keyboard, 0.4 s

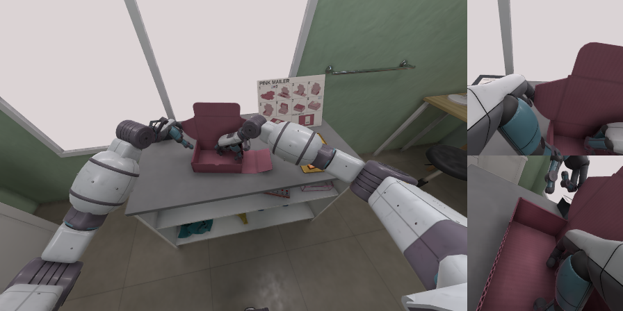R -33 624 545, -3 100 1, -93 -3 36, 45, tips 21 10 140, 23 95 145, 9 55 93. L -216 503 554, 59 78 20, 32 0 -95, 60, tips 21 -4 153, 21 -113 155, 9 -54 93. Base. Head -8 49. Camera 636, 0 75 66, 100 0 0

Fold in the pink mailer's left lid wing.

R> d1 z3 index 0 3 0 L> d27 r10 s19 x1 index 1 1 0
